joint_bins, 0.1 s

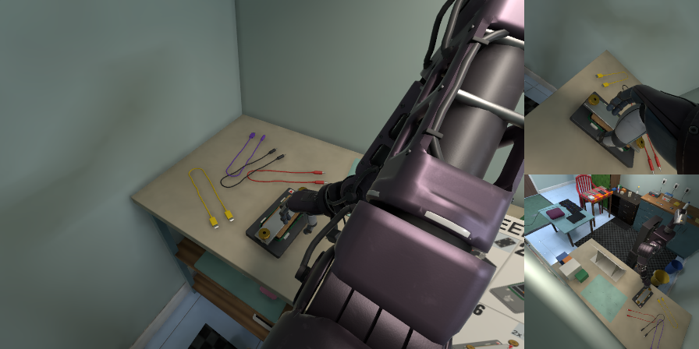R joints 2 130 -76 144 -57 -32 151, 226 -365 966, 4 0 -100, 100 2 4, 38, tips 13 14 105, 20 64 105, 5 65 105, -8 34 56, -18 33 50. Torso joints 705. Base. Head -53 44. Camera 100 -67 1432, 43 -57 -70, -80 -60 0

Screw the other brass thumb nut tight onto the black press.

145 132 116 127 118 139 131 120 128 128 128 128 128 128 128 128 128 128 128 128 128 128 128 128 128 128 128 128 128
